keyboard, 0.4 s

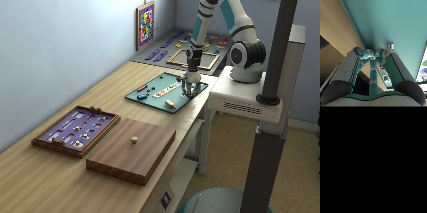R 203 840 1701, 0 100 0, 28 0 96, 9, tips 0 -13 146, 10 -4 146, 6 9 146, -9 11 146, -15 -5 146. Base. Camera 866, 2 48 88, 100 -4 0

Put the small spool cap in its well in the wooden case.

> a32 r31 s4 q3 x9
